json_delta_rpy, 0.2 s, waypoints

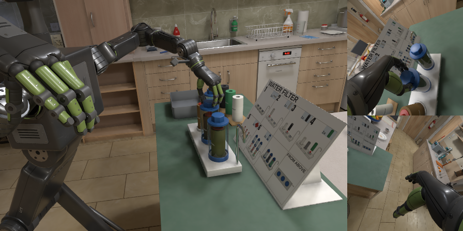R 309 -383 462, 0 0 -100, 100 0 0, 96, tips 15 -12 123, 21 106 124, 4 106 125, -13 107 122, -28 104 102. L 473 269 217, 1 -1 -100, -87 50 -1, 39, tips 15 -20 124, 24 -73 125, 6 -74 125, -10 -41 57, -21 -41 52. Base. Camera 543 -652 595, -21 88 -42, 98 19 -9

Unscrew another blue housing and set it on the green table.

{"right": {"position": {"x": -0.1, "y": 0.4, "z": 0.1}, "rotation": {"roll": 0.0, "pitch": -0.1, "yaw": 0.0}}, "left": {"position": {"x": 0.0, "y": 0.4, "z": 0.0}, "rotation": {"roll": -0.1, "pitch": 0.2, "yaw": 18.8}, "grip": 0.25, "thumb": {"thumb_x": 2.6, "thumb_y": -27.8, "thumb_z": -8.0}, "index": {"index_x": -1.9, "index_y": 16.1, "index_z": -4.0}, "middle": {"middle_x": -0.1, "middle_y": 15.0, "middle_z": -4.6}, "ring": {"ring_x": -0.5, "ring_y": -0.6, "ring_z": -0.7}, "little": {"little_x": 0.0, "little_y": -1.0, "little_z": -1.0}}}
